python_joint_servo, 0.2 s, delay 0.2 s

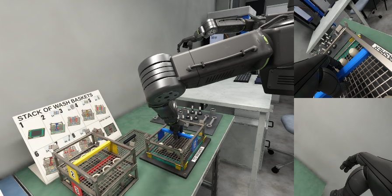R joints 128 68 -119 119 54 -54 64, 562 -281 430, 37 0 -93, 93 0 37, 50, tips 13 8 105, 20 70 105, 5 71 105, -9 33 55, -18 33 50. L joints 80 45 -122 106 80 -19 -28, 424 105 67, 13 3 -99, -7 100 2, 2, tips 12 -32 102, 21 -50 105, 3 -43 102, -8 -36 47, -19 -35 43. Torso joints 857. Base. Camera 97 729 502, 58 -75 -31, -80 -59 -8
right.servo_j([2.241, 1.194, -2.076, 2.078, 0.951, -0.951, 1.124])
right.gripper.move(0.050)
right.move_thumb(0.013, 0.008, 0.105)
right.move_index(0.020, 0.070, 0.105)
right.move_middle(0.005, 0.071, 0.105)
right.move_ring(-0.009, 0.033, 0.055)
right.move_little(-0.018, 0.033, 0.050)
left.servo_j([1.391, 0.781, -2.128, 1.847, 1.403, -0.333, -0.490])
left.gripper.move(0.002)
left.move_thumb(0.012, -0.032, 0.102)
left.move_index(0.021, -0.050, 0.105)
left.move_middle(0.003, -0.043, 0.102)
left.move_ring(-0.008, -0.036, 0.047)
left.move_little(-0.019, -0.035, 0.043)
torso.move(0.857)
base.move(0.000, 0.000, 0.000)

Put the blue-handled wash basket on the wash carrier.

right.servo_j([2.241, 1.193, -2.076, 2.076, 0.952, -0.950, 1.123])
right.gripper.move(0.035)
right.move_thumb(0.013, 0.015, 0.104)
right.move_index(0.020, 0.066, 0.105)
right.move_middle(0.005, 0.067, 0.105)
right.move_ring(-0.009, 0.034, 0.055)
right.move_little(-0.018, 0.033, 0.049)
left.servo_j([1.388, 0.777, -2.130, 1.839, 1.416, -0.335, -0.499])
left.gripper.move(0.027)
left.move_thumb(0.011, -0.019, 0.104)
left.move_index(0.020, -0.059, 0.105)
left.move_middle(0.005, -0.058, 0.105)
left.move_ring(-0.009, -0.034, 0.056)
left.move_little(-0.018, -0.033, 0.049)
